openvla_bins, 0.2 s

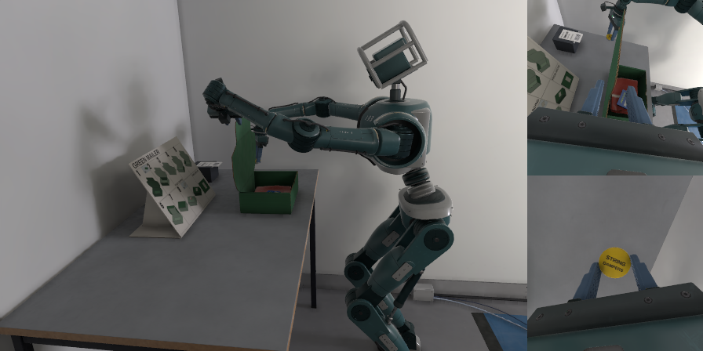R -35 -84 1998, -13 96 24, -32 -27 91, 49. L -108 -193 1437, 19 30 94, 98 1 -21, 36. Base. Camera 600, -5 -95 -30

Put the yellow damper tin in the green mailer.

127 116 124 128 128 128 94 128 128 128 128 128 128 84 128 128 128
